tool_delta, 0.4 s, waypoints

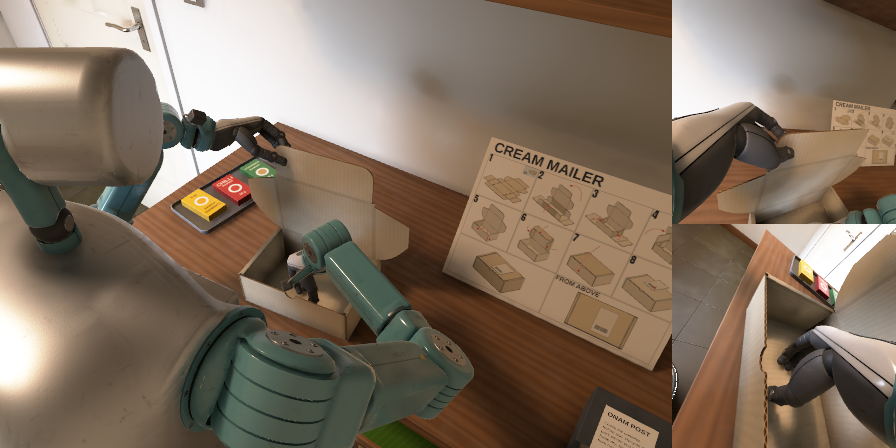R -86 826 688, 6 99 -12, -47 13 87, 38, tips 15 22 124, 21 74 125, 4 74 125. L -120 572 809, 74 57 -35, -45 5 -89, 0, tips 15 -46 122, 20 -59 122, 0 -56 126. Base. Camera 847, -2 68 74, 100 3 0

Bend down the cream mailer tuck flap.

R499496515505499500504t500499500i500507501m500500501 L495514502518500526500t505475486i500507497m505518490 B500500500
